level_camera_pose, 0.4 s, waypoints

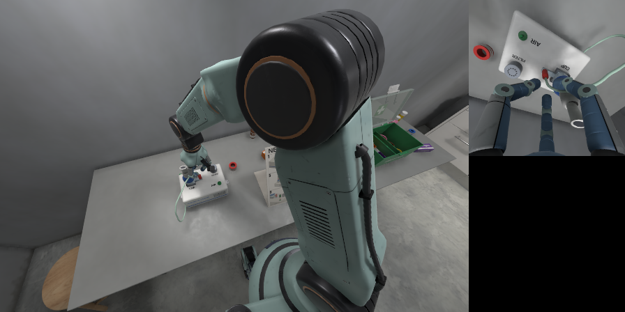R -152 559 317, -8 100 -2, -95 -9 -30, 25, tips 0 -20 147, 17 10 147, -18 10 147. Base. Camera 730, 0 82 57, 100 0 0
R462640329492600498405491470025t500500500i500500500m500500500 B500500500

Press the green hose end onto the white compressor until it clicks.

R462626329492600498405491470025m500500499
